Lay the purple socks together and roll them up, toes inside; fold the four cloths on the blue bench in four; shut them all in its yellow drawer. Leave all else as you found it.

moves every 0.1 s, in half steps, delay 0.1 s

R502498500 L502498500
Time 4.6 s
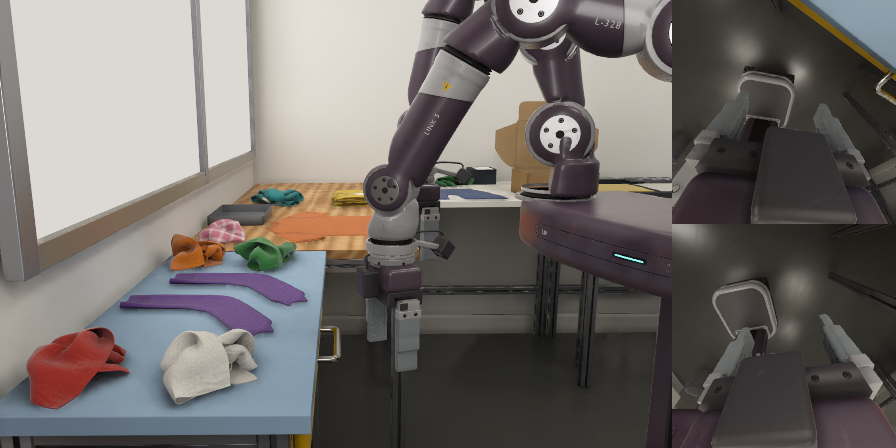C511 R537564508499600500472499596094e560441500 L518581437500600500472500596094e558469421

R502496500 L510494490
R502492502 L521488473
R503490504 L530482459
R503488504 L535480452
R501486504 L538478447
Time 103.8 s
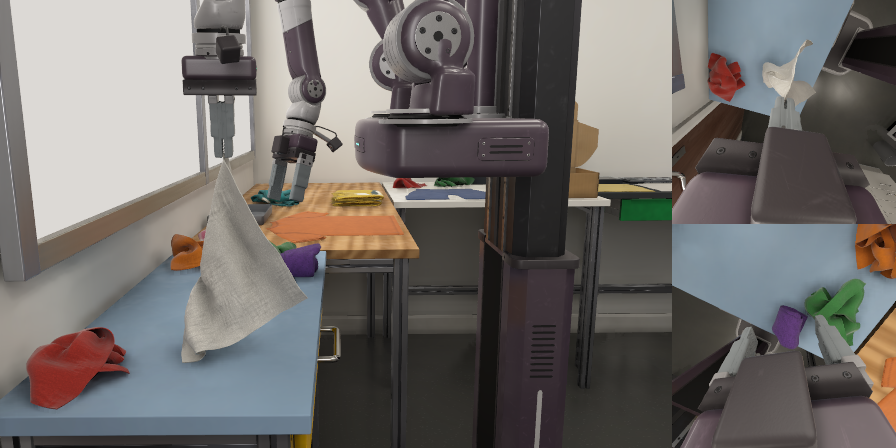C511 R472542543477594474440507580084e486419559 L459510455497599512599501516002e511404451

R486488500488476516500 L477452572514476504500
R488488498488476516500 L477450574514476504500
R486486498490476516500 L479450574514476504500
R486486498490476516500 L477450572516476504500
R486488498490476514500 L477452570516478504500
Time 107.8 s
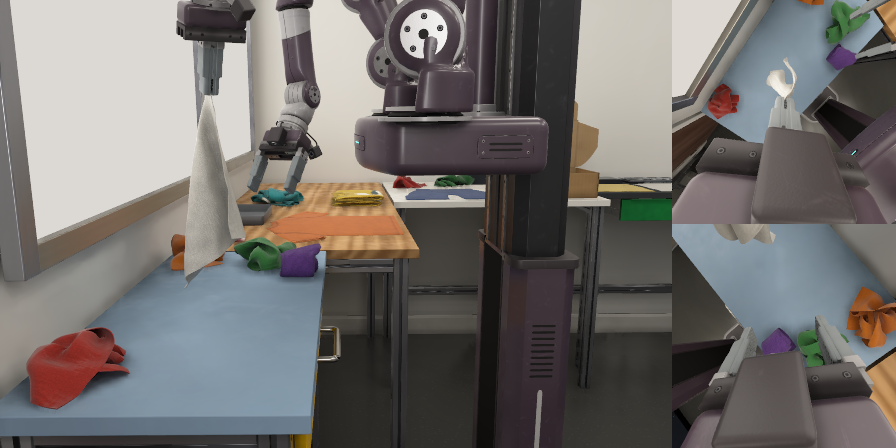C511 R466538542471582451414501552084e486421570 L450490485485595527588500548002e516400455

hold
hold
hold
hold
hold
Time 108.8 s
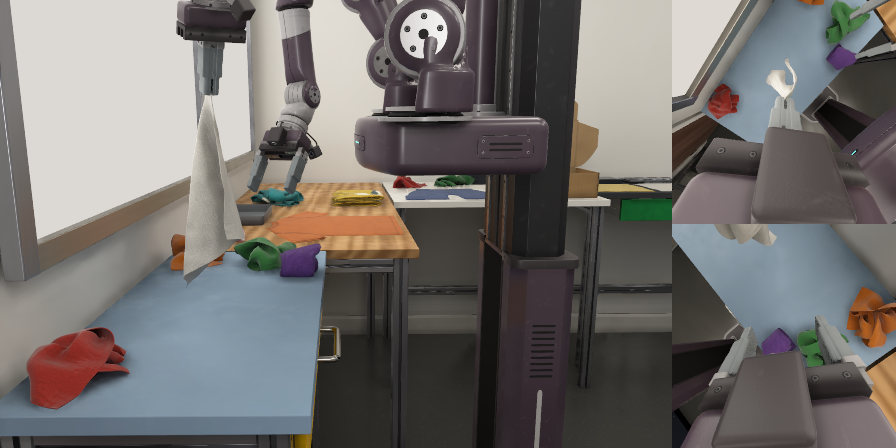C511 R466538542471582451414501552084e486421570 L450490485485595527588500548002e516400455

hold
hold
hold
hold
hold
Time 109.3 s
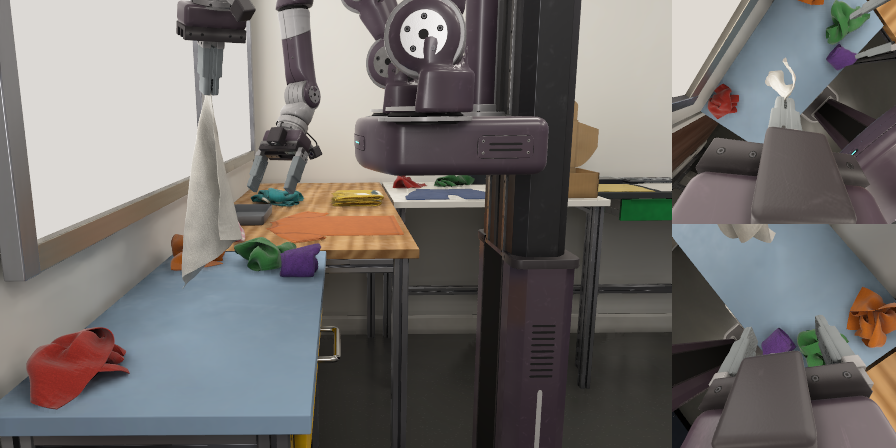C511 R466538542471582451414501552084e486421570 L450490485485595527588500548002e516400455

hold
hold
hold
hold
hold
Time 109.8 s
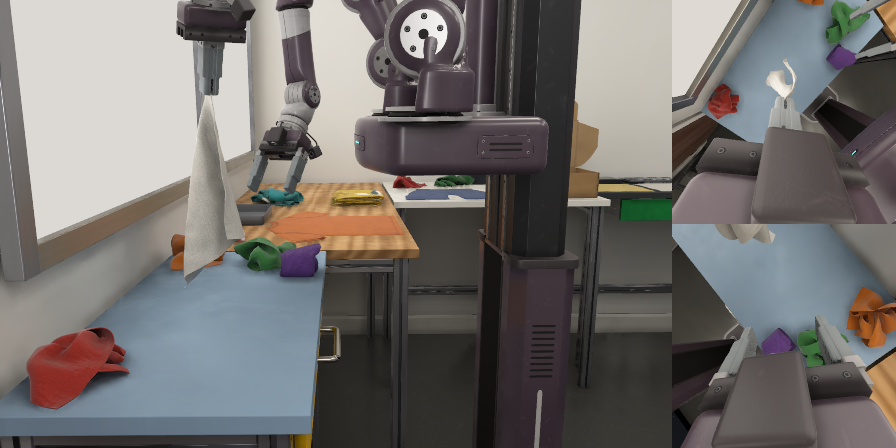C511 R466538542471582451414501552084e486421570 L450490485485595527588500548002e516400455

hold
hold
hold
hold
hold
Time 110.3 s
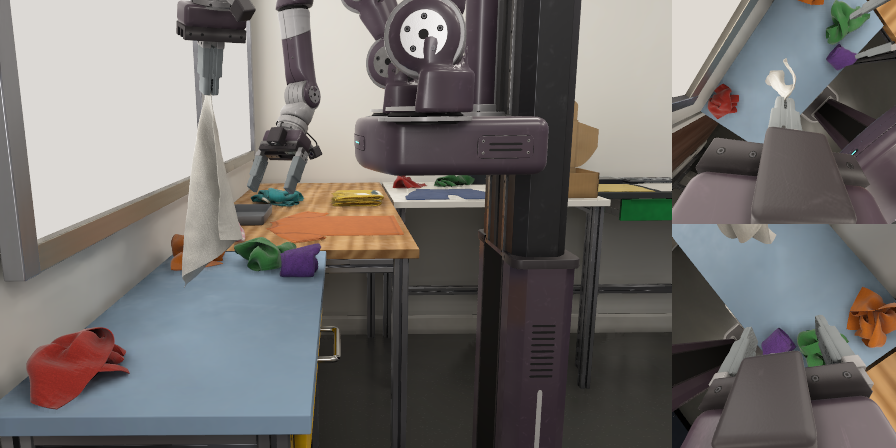C511 R466538542471582451414501552084e486421570 L450490485485595527588500548002e516400455

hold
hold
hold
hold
R500498494498496502494 L504500498500506500500
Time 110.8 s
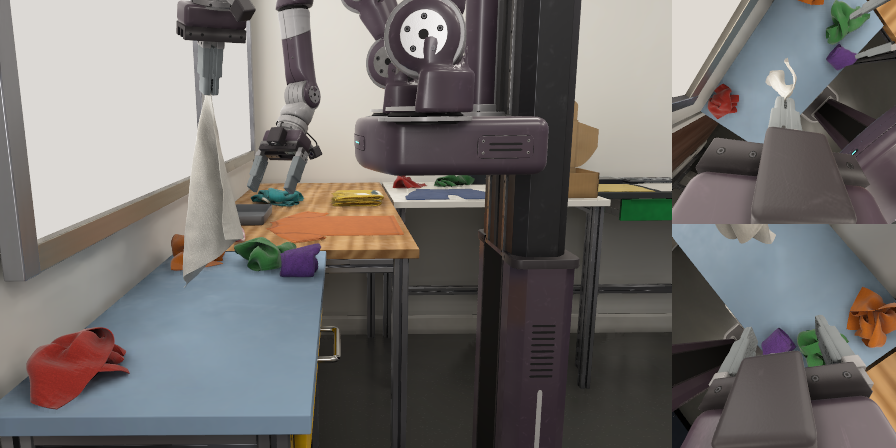C511 R466538542471582451414501552084e486421570 L450490485485595527588500548002e516400455

R498498490494492502500 L504504496498512500500
R496500486492490502500 L502506494496518500500
R494500484490488504494 L502506494494524500500
R496500482490486504500 L504506494494526500500
R496500482490486504494 L504506494496524500500
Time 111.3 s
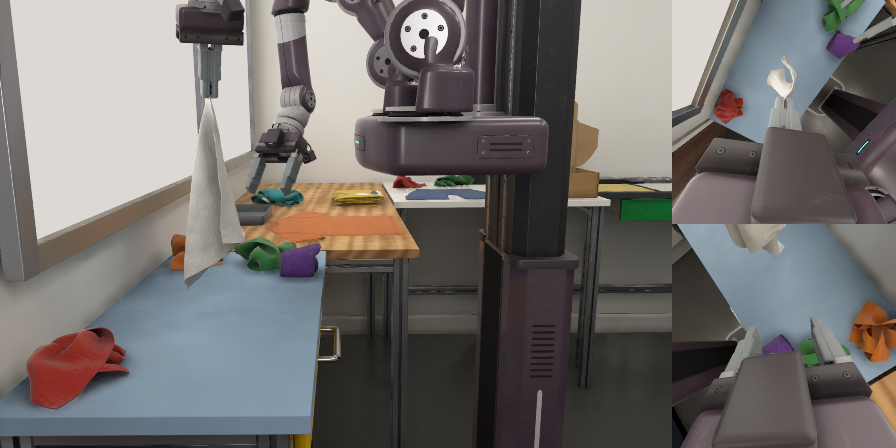C511 R464538539474577442409502542072e482424571 L450492484490596525595502531002e514401456

R496498480490486504500 L504506494496524498500
R496500482490486504494 L504506494494524498500
R494500482488486504500 L504506494494524500500
R496500482488486502494 L504506494496526500500
R496498482490488502500 L504506494496526500500
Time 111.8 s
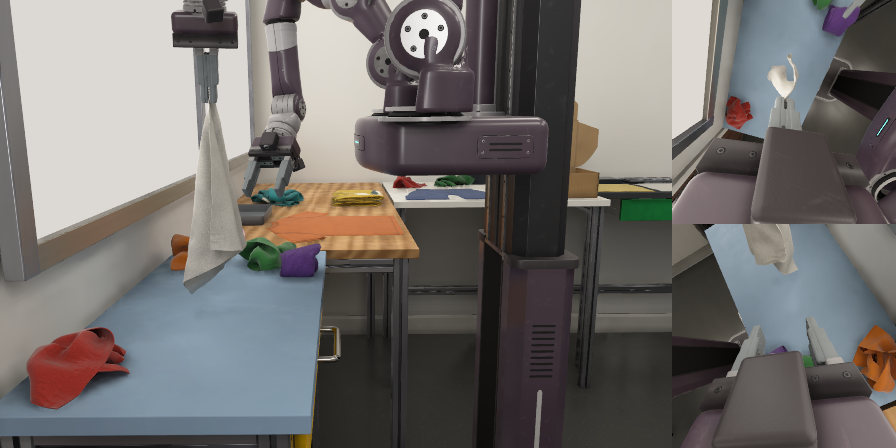C511 R462538534481570432404503529054e478429572 L450494483496597523600502508002e510402456

R496498482490488504496 L504508494494526500500
R496500482490486504500 L504506494494526500500
R496500482490486504500 L504506492494526500500
R494500482488486504500 L504506494496524500500
R496500482488486504500 L504506494496524500500
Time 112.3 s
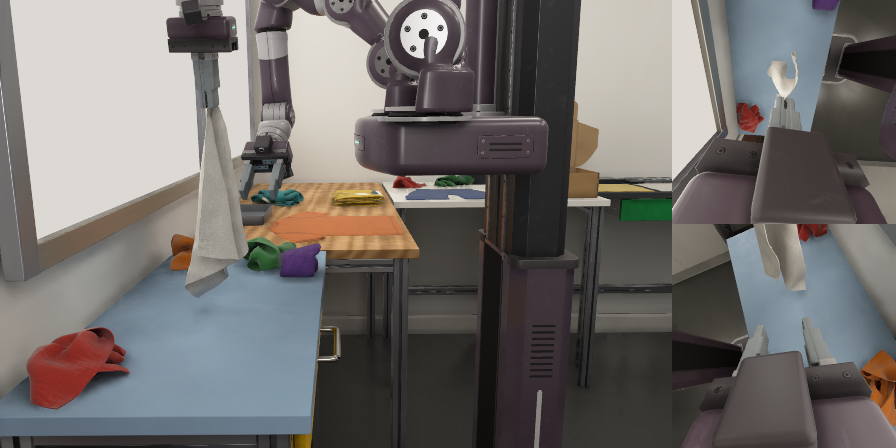C511 R461539530487564424402502518050e475433572 L451496481501598518599502486002e508403457

R496500482490486504500 L504506494494524500500
R496498482490488504500 L504506494494524500500
R498498486492490502500 L502504496496520500500
R498500492494494502500 L502502496498514498500
R500500496
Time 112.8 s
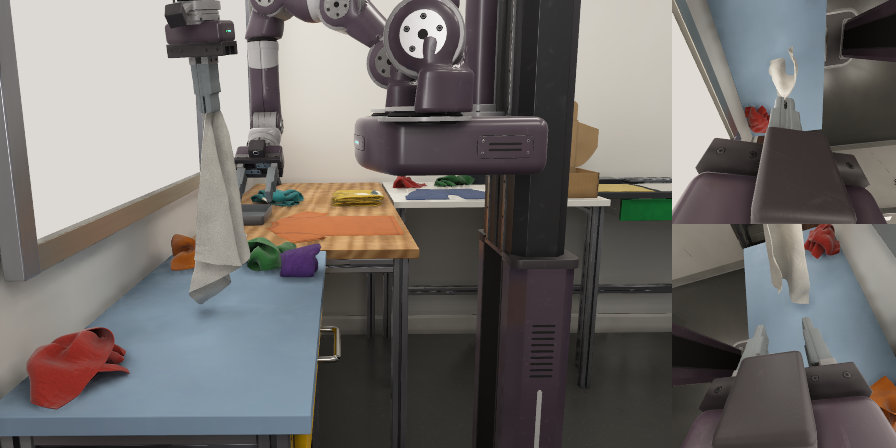C511 R459539525495556417400500506050e470438571 L451498480505599513594500465002e505404458

R502498498 L504500498500502500500
hold
hold
hold
hold
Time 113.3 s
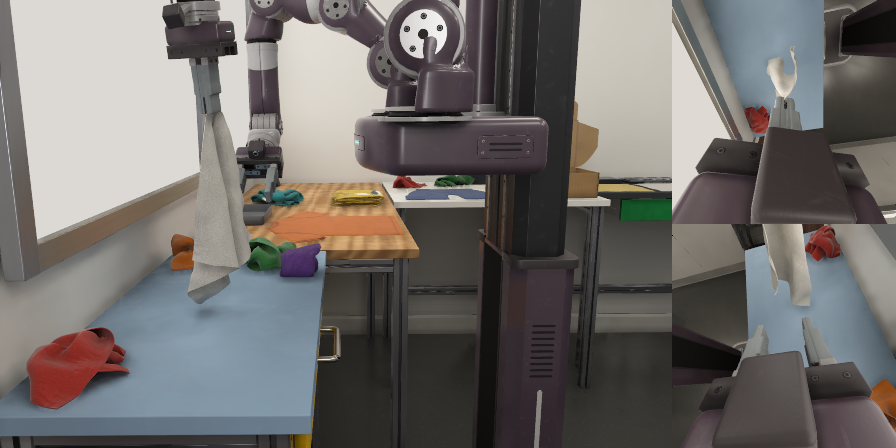C511 R459539525495556417400500506050e470438571 L451498480505599513593500464002e505404458

hold
hold
hold
hold
hold
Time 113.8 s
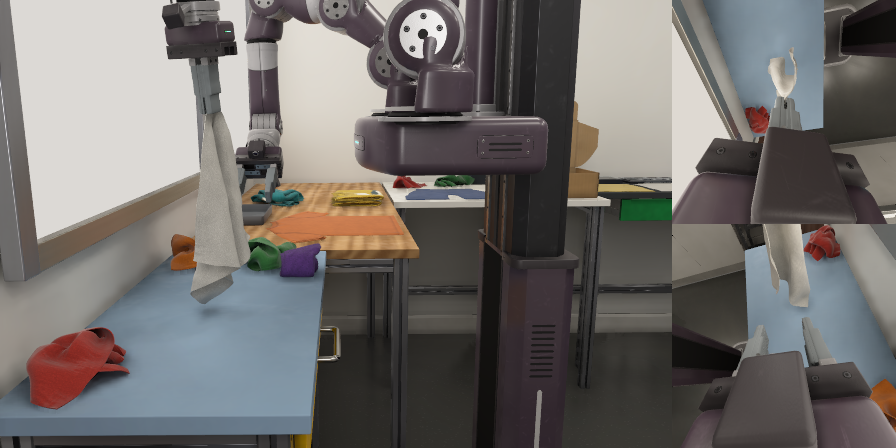C511 R459539525495556417400500506050e470438571 L451498480505599513593500464002e505404458

hold
R502504484496498500494
R501510466492496500500
R503516452488494500494
R503520444484494500500
R503522442482494500494
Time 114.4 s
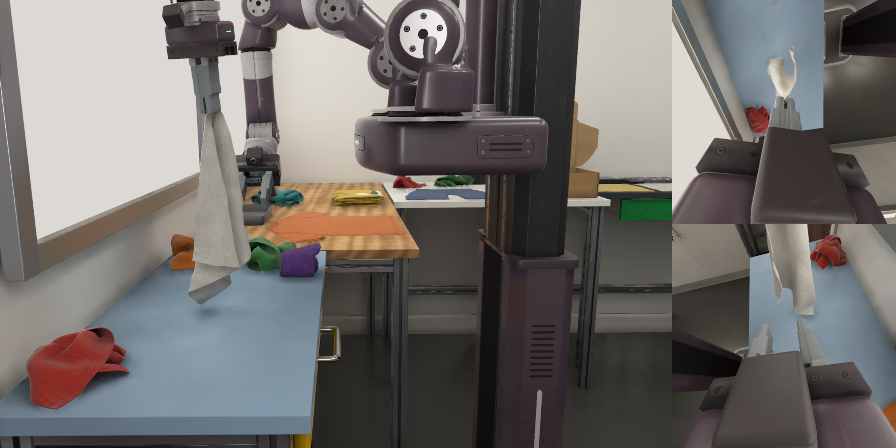C511 R459543516499548412400501501037e465446566 L451498480505599513593500464002e505404458

R503520442484496502500
R503520442486498502500
R503520442488498500500
R503522442492498500500
R503522442
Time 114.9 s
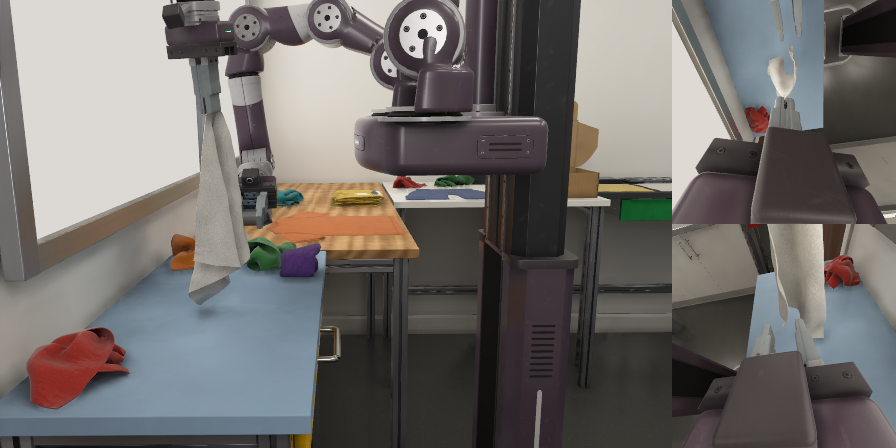C511 R459549500503538407400500497031e459458554 L451498480505599513593500464002e505404458

R503518454
R504510470 L502498500
R502504486
hold
hold
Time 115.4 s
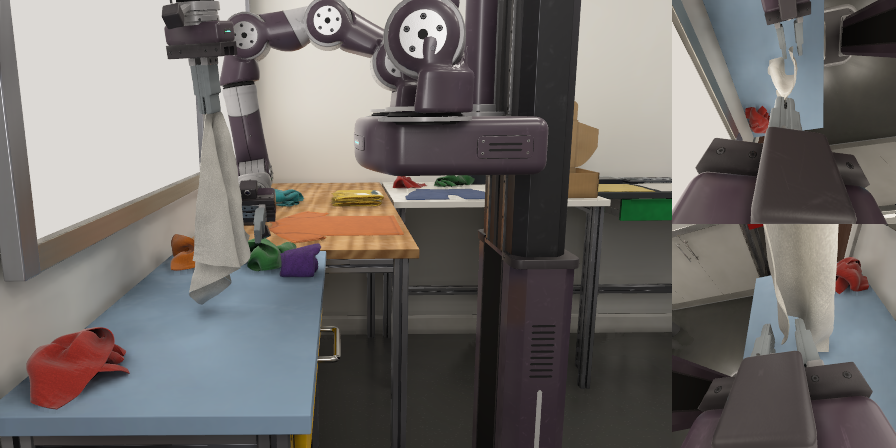C511 R460552492502537407400500497031e458462547 L451498480505599513593500464002e505404458

hold
hold
hold
hold
hold
R502498500500500500494
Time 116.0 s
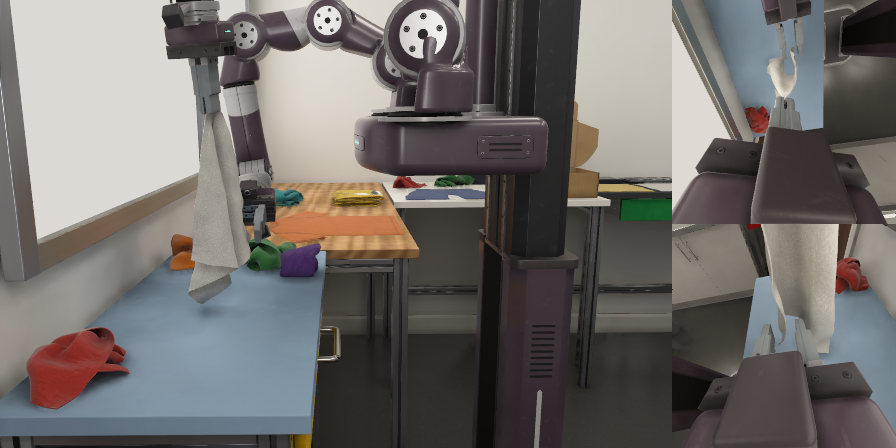C511 R460552492502537407400500498031e458462547 L451498480505599513593500464002e505404458

hold
R502498500500500500494
hold
R502498500500500500494
hold
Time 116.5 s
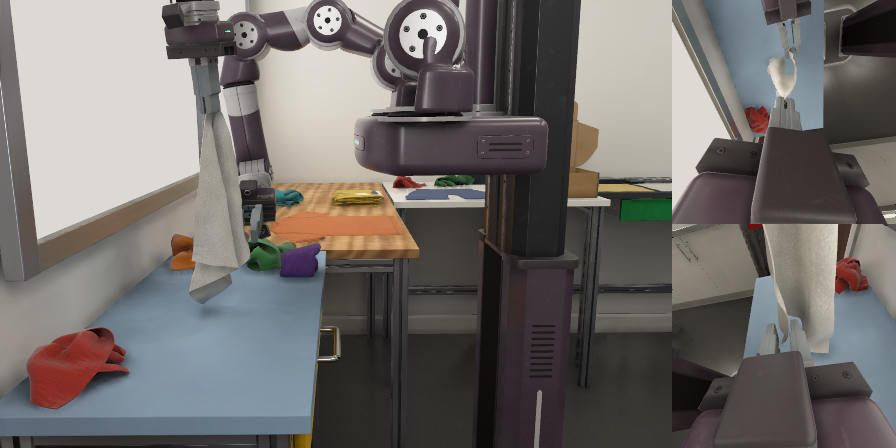C511 R460552492502537407400500498013e458461547 L451498480505599513593500464002e505404458

R502500500500500500495
hold
R502498500500500502497
hold
hold
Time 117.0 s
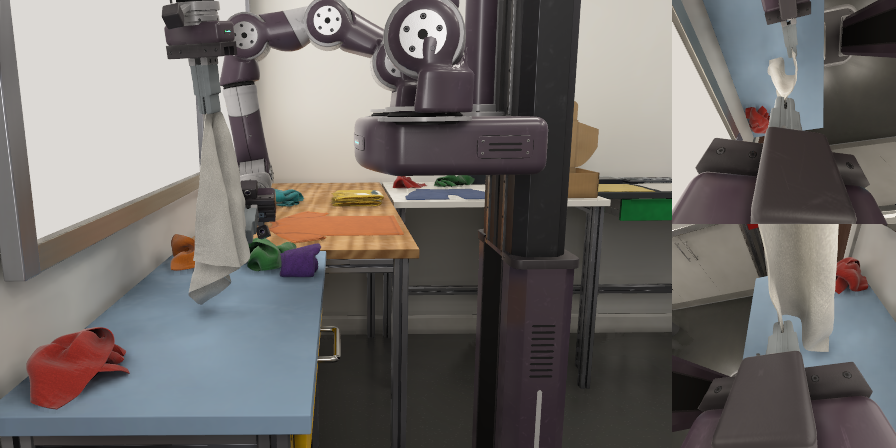C511 R460552492502537407400499498002e458462547 L451498480505599513593500464002e505404458

hold
R502500500500500500497
hold
R502498500
R502498500502500500504
hold
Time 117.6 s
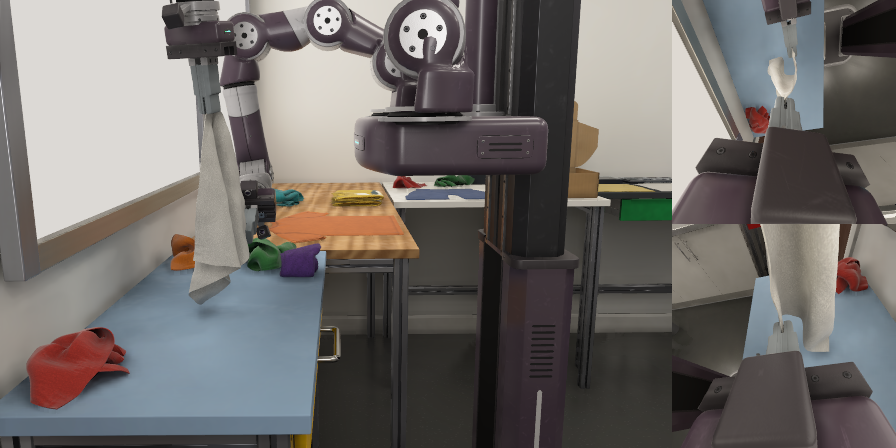C511 R460552492502537407400500498002e459461547 L451498480505599513593500464002e505404458

R502498500500500500500
hold
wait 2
R502488510506500500500 L506502496502498500500
R504476522512502500500 L508506492502494500500
R506464532518502500500 L512508486504492500500
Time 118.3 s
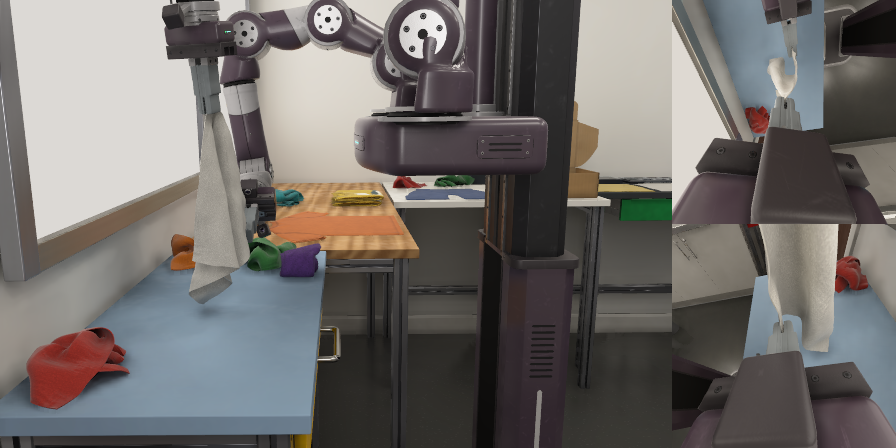C511 R460550494501541409400500498002e460457548 L451499479505599514594500466002e505404458

R507458538520502500500 L514510484506490500500
R507456542522500500500 L514512484506488498500
R507458542522500500500 L514512484506488498500
R505456542524502498500 L514512484506488500500
R507454540524502498500 L516512484506488500500
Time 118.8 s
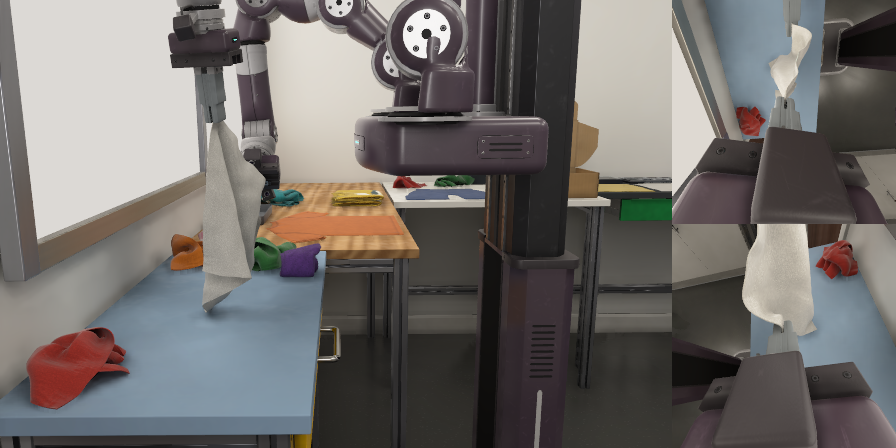C511 R461539505499557418400500501002e468435553 L454502475505598520597500475002e506404455

R509456534524500500500 L516512484506490498500
R508456528526500500500 L516512484506490498500
R506458522526500500500 L516512486506490500500
R508460518526498500500 L516510486508490500500
R510460516526498498500 L516510486508490498500
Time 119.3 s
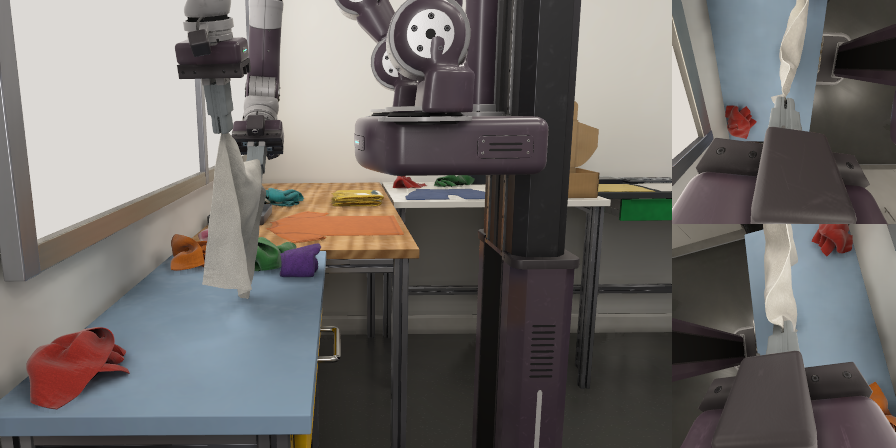C511 R462528513498575433400500502002e482416550 L458506471503596527599501485002e508404453

R510458516526498498500 L516508488508490498500
R508460516526498498500 L518508490510492500500
R508460516526498500500 L520510490510492500500
R508460516526500500500 L518510488510490500500
R508460514526500500500 L518508490508492500500
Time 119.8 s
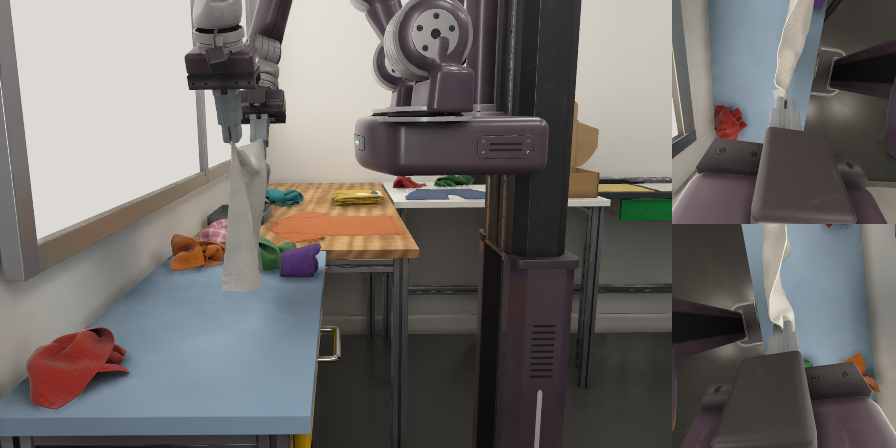C511 R464517518499588453400500502002e498403545 L462509468502593536600500494002e509405450

R506468512520500500500e532484492 L516506492506494500500e494494492
R504476510514500500500e530488494 L510504494504496498500
R502488506508500498500e520496496 L504502498
R502496502e508500498
hold
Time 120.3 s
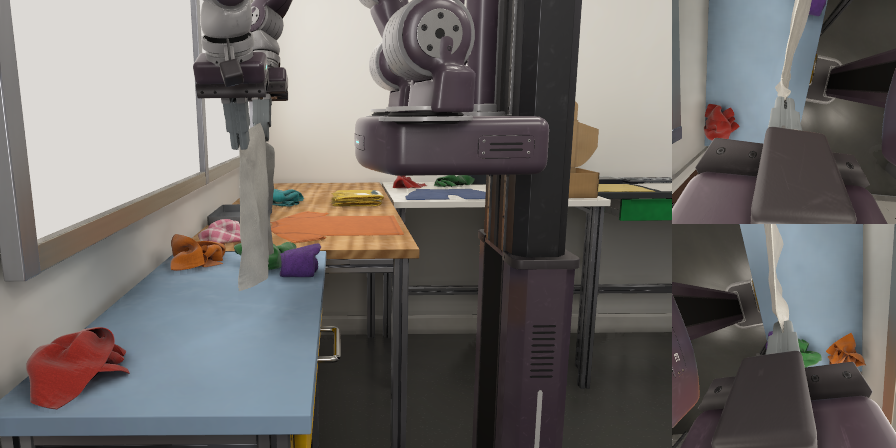C511 R465510520499594466400500502002e506400544 L464510466501592540600500498002e508405449

hold
hold
hold
hold
L502500500502498502500
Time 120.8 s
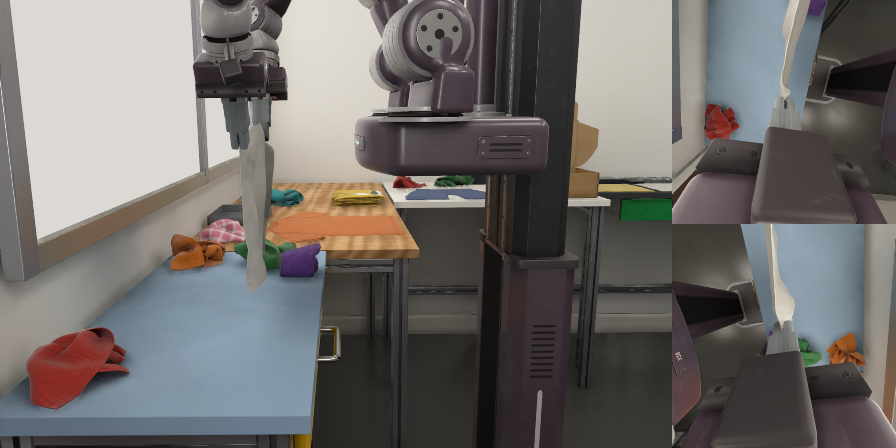C511 R465510520500594466400501502002e506400544 L464510466501592540600500498002e508405449

hold
L502498500500500500500
hold
hold
hold
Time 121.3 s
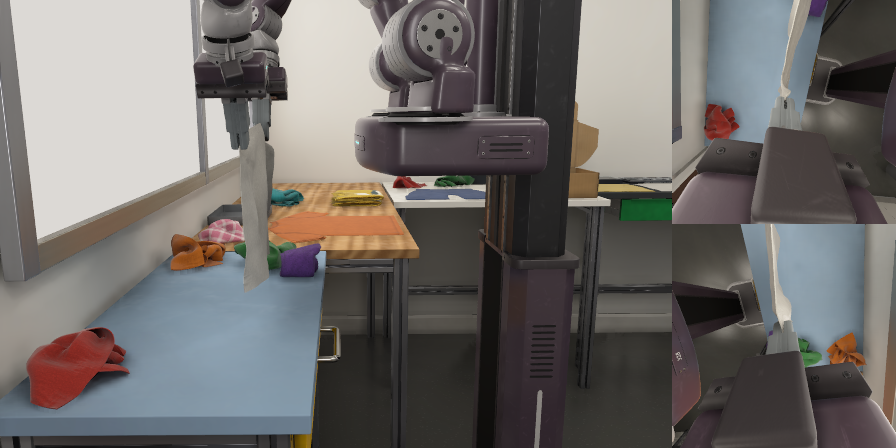C511 R465510520500594466400501502002e506400544 L464510466501591541600500499002e508405448

hold
hold
hold
hold
hold
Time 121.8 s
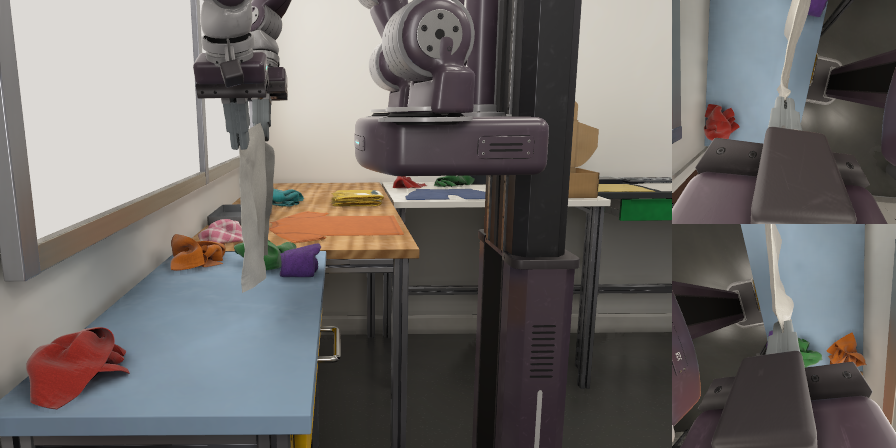C511 R465510520500594466400501502002e506400544 L464510466501591541600500499002e508405448

hold
hold
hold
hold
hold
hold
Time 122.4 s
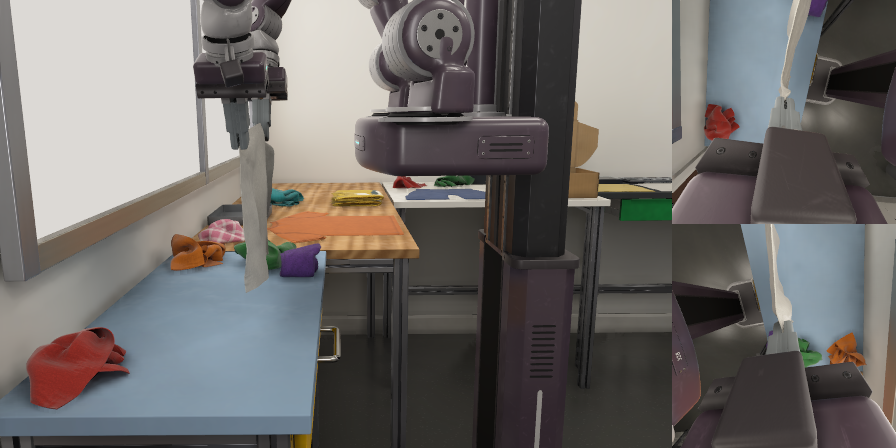C511 R465510520500594466400501502002e506400544 L464510466501591541600500499002e508405448

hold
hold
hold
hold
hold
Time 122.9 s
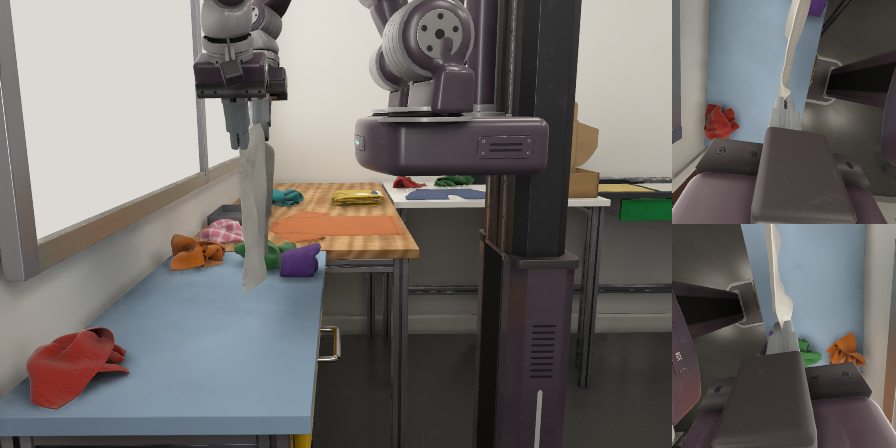C511 R465510520500594466400501502002e506400544 L464510466501591541600500499002e508405448

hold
R508514504504500506500 L506514500502500504500
R510530504510500510500 L510530500502500508500
R510542504514500512500 L512542500504500512500
R504548504516500514500 L506548500504500514500
R488548504512500510500 L488548500504500510500
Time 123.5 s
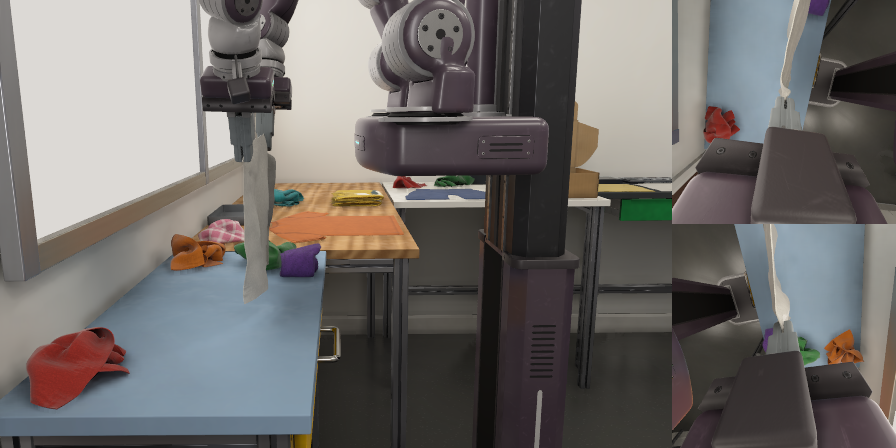C511 R466518521493596473400494502002e502402541 L466518466495590543600506498002e506409447

R470544504504500506500 L468544500502500506500
R456540505502500506500 L456540501502500504500
R454536505 L454538503502498504500
R456534503500502504500 L456536501502498506500
R456534501500502506500 L458534501502500506500
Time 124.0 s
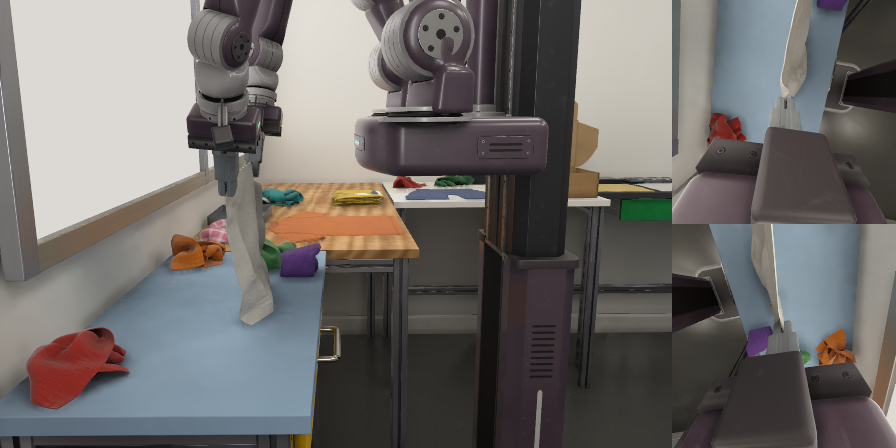C511 R457530522489597477401489501002e489411539 L456530467491588546599511498002e493419445

R456534501 L456534501e454534495
R454532503500500504500 L454534501502500504500e452532495
R452532503500500504500 L452534501
R452534501500500504500 L452534501500498504500
R454532501500500504500 L454534501500498506500
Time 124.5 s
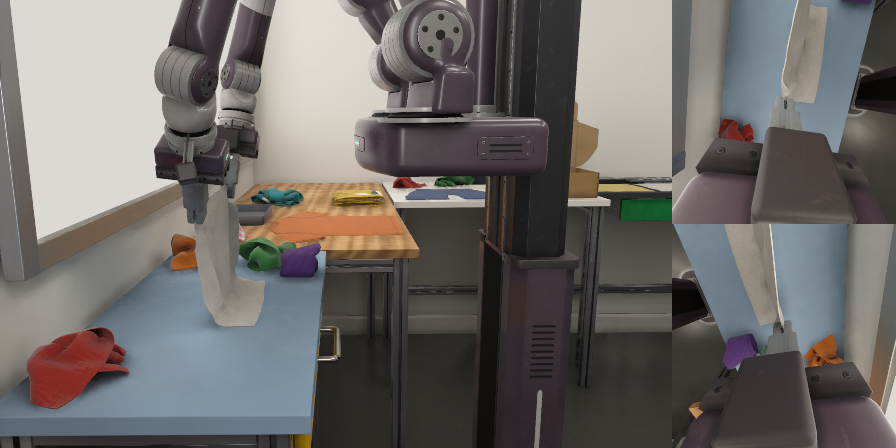C511 R444540522486597478401486501002e478422539 L443540467489587547599513498002e481429444

R454532503500500504500 L454534501
R454532501500500504500 L454534501
R452532501500500504500 L454534503498500504500
R452532501500500504500 L452534503
R454532503500502504500 L454532501500498504500
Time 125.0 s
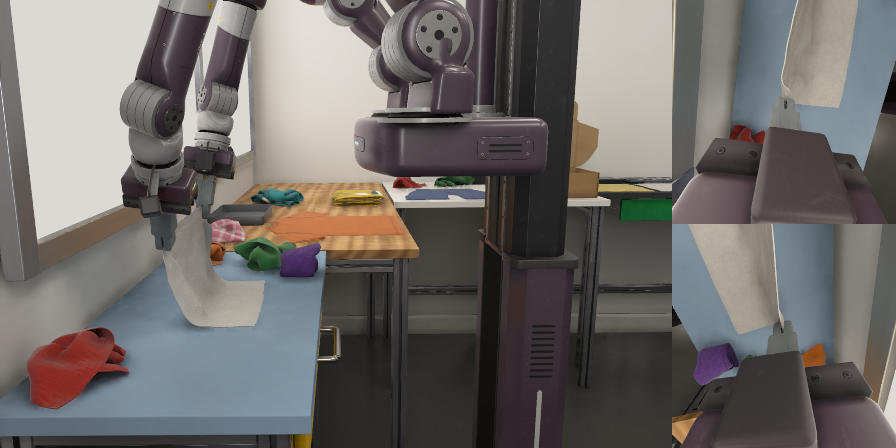C511 R432550522484596478401484501002e468432538 L431550467487587547599516498002e471441444

R464524503 L464524501
R476516500498500504500 L476516500
R488506500 L488506500
hold
L502498500500500502500
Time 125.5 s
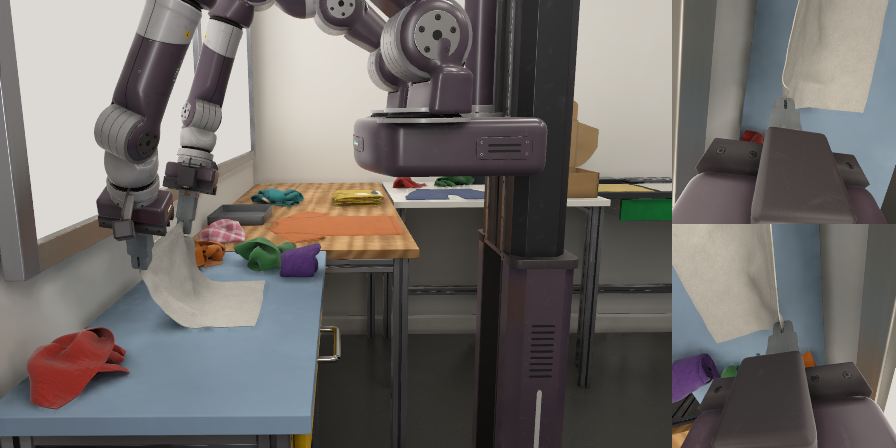C511 R424556522482596478402482501002e465438539 L423556467486587547599517499002e468446444

R502498500
hold
hold
hold
L502496502
hold
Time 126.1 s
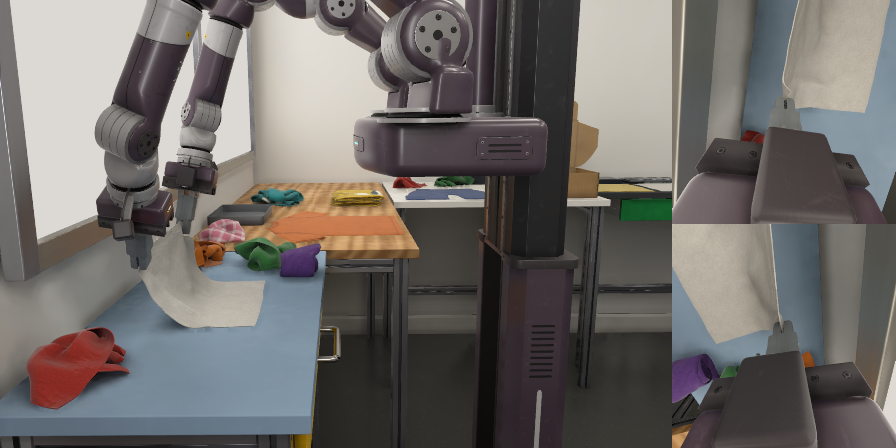C511 R424555522482596478402482501002e465438539 L423556467485587547598517499002e468446444

L502498502
L502498502
hold
hold
R512500504502500504500 L514500502496506498500
R522502508504502508500 L526502504490514496500
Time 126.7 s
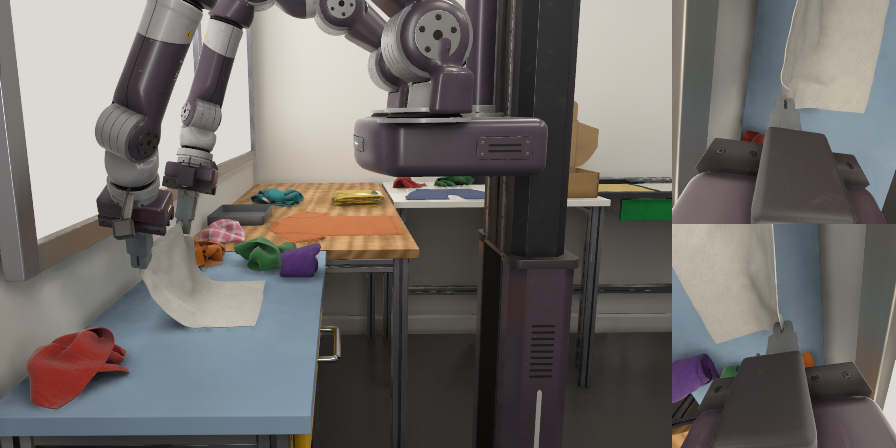C511 R424556522482596478402482501002e465438539 L424555467486587547598517498002e468446444

R532506512504502512500 L536502507486520496500
R542508513504502514500 L542502507484524494500
R546512515506500514500 L546506507482524494500
R546518513506500514500 L548512509482524496500
R544522511506500512500 L548516509484524498500
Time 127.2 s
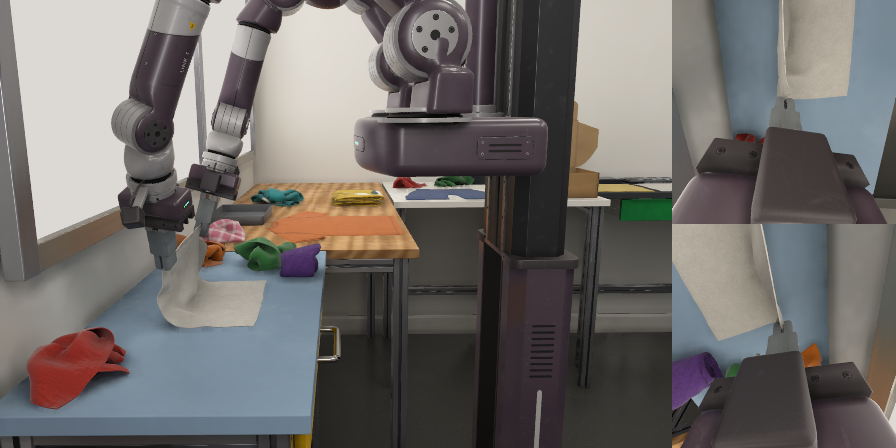C511 R433558525470594482405470501002e478440539 L434557469498593536597511477002e469443448

R544522509504498512500 L544518507484524500500
R538518505502498510500e558528503 L536518505486520500500
R532514504502500508500e524512500 L530514504490514500500
R526514502502498506500e502504496 L526510502492512500500
R524514506504498508500e500504496 L526512504492514502500
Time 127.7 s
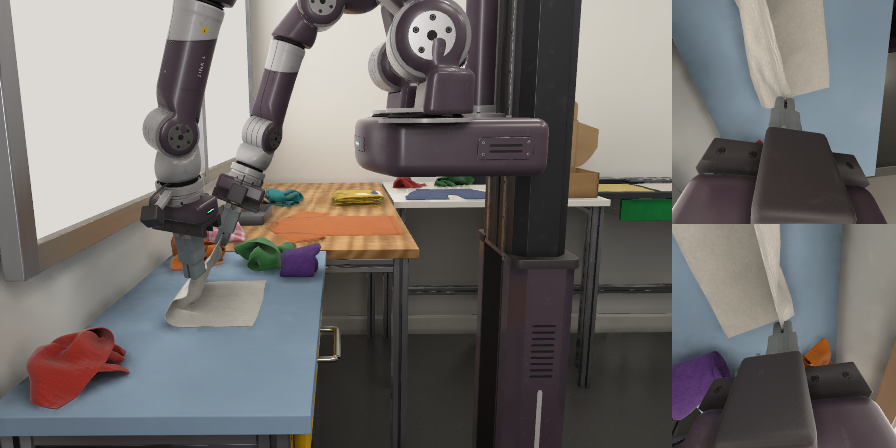C511 R443563527461591485408460499002e494448540 L444562471503597523590507457002e469442455

R528518508506500510500e498508494 L534520503488518502500e504502510
R532522510506502512500 L538524505484520504500e502508528
R534528507506502512500 L538528505484520504500e497510534
R534530507506500510500 L538530503484522506500e495514534
R532530506506500510500 L536532501482522506500
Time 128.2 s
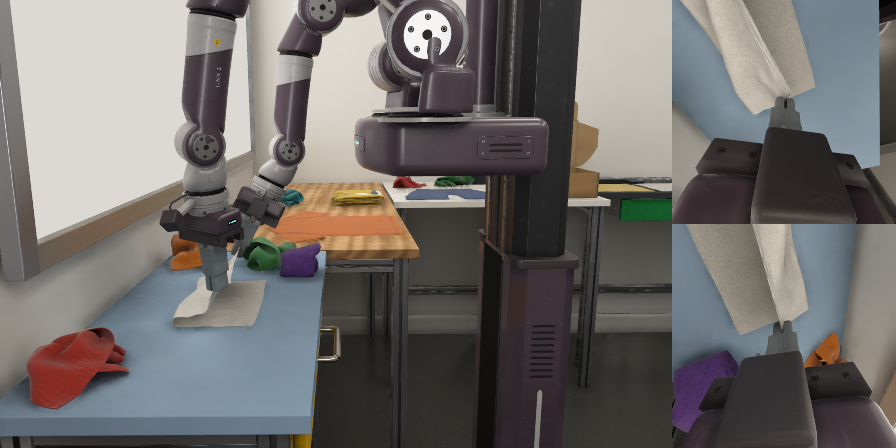C511 R451570529452587490412452497002e493452538 L454570472503599510580504441002e469445463

R530528504504500510500 L532530504484518506500
R524522504504500508500e486524486 L526524504488514504500
R516514502e488516488 L518514500492510502500
R508506500e494508494 L510506500
R504500500500500502500e500504498
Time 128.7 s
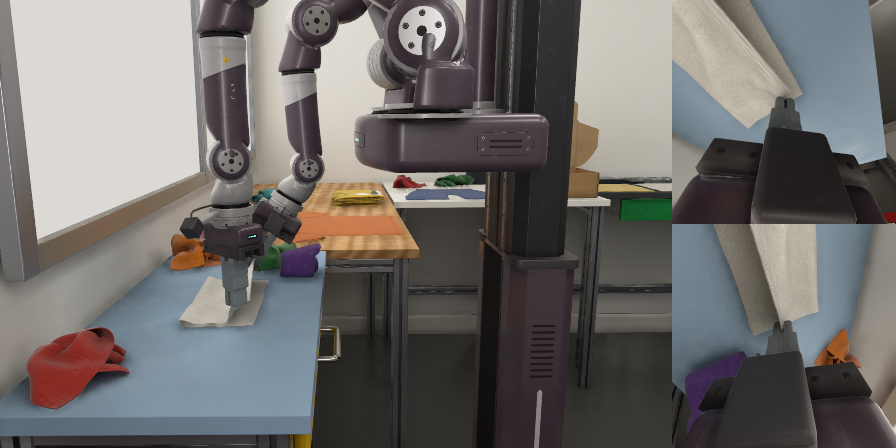C511 R455575529448585492415447496002e490457535 L459575472500600500573500432002e467449470

Re500500498
hold
hold
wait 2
L502500498
L502500496
